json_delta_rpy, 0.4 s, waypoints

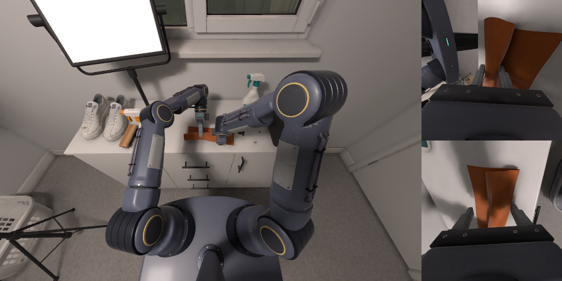R 496 -51 39, 44 0 -90, -90 0 -44, 85. L 506 53 37, -67 -1 -74, 74 0 -67, 31. Base. Head 0 56. Camera 44 0 663, 56 0 -83, 0 -100 0

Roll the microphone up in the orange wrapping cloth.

{"right": {"position": {"x": -4.2, "y": -0.3, "z": -12.2}, "rotation": {"roll": 0.0, "pitch": 2.1, "yaw": 0.0}, "grip": 0.34}, "left": {"position": {"x": 0.2, "y": -0.3, "z": -2.9}, "rotation": {"roll": 0.5, "pitch": 0.1, "yaw": 0.0}, "grip": 0.42}, "base": {"forward": 0.1, "left": 0.0, "turn_left": 0.0}, "head": {"pan": 0.2, "tilt": -0.2}}
